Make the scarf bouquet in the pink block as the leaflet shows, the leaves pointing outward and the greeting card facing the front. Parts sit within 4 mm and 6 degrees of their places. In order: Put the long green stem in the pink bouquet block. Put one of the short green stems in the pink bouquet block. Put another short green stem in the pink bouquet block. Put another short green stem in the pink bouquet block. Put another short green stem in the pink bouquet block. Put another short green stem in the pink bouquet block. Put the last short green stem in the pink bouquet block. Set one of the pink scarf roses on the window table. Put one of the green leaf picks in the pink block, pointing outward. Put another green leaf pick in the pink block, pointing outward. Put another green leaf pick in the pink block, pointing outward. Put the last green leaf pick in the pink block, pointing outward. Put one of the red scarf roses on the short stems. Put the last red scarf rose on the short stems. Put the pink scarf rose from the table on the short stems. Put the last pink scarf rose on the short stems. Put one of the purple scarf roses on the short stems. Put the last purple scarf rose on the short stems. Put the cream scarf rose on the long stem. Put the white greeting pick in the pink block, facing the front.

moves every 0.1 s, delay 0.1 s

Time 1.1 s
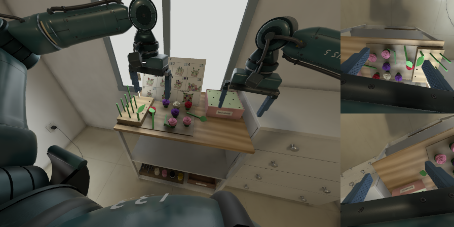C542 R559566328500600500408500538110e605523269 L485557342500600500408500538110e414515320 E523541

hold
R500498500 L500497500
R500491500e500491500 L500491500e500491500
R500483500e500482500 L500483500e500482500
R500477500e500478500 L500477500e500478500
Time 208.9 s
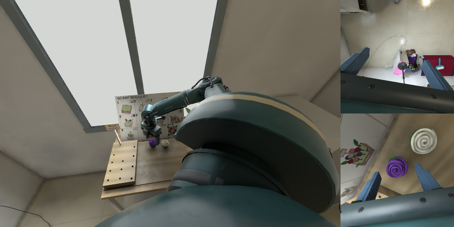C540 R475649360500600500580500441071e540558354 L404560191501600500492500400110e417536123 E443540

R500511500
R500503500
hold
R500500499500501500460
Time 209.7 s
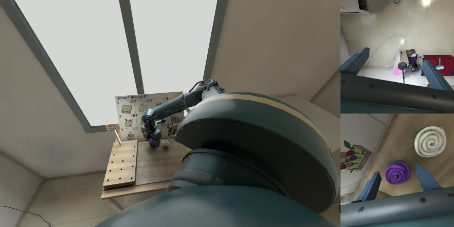C540 R475653360500600500580500440062e539560354 L404560191501600500492500400110e417536123 E443540

R500500500500500500460
R500500500500500500460
R500500500500500500490
R500500500500500500490
R500500500500500500490
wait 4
R501485501
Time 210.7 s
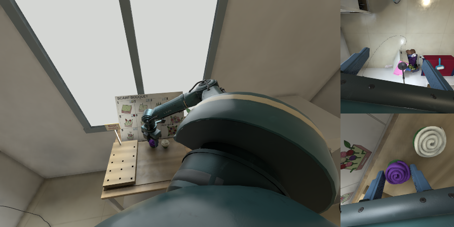C540 R475653360500600500580500440052e539560354 L404560191501600500492500400110e417536123 E443540

R505470503
R513461507500501500500
R522459511500502500500
R529460515500503500500
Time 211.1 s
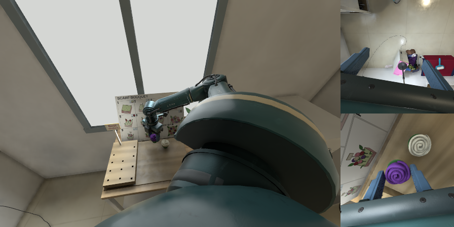C540 R480637363499600500579501439052e549552353 L404560191501600500492500400110e417536123 E443540

R533462518499504499500
R535464519499504500500
R536466519500504500500
R537468520500504500500
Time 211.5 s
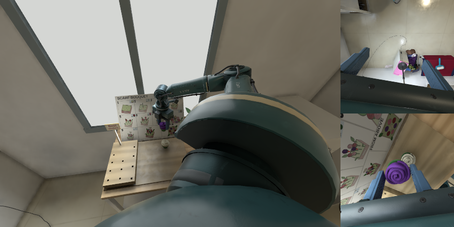C540 R496621371499600500575500434052e564543348 L404560191501600500492500400110e417536123 E443540

R538470521500504500500
R540472522500504499500
R542475523500503499500
R544479523500503500500
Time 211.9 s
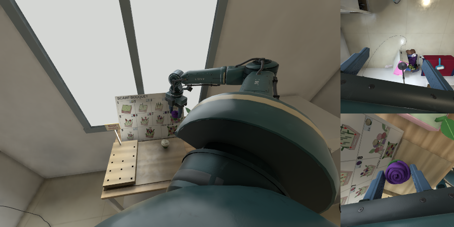C540 R516607382500600500571500430052e575537341 L404560191501600500492500400110e417536123 E443540

R544482523500504500500e519496485
R545486525500504500500e514499488
R546490525500504500500
R547496525500504499500
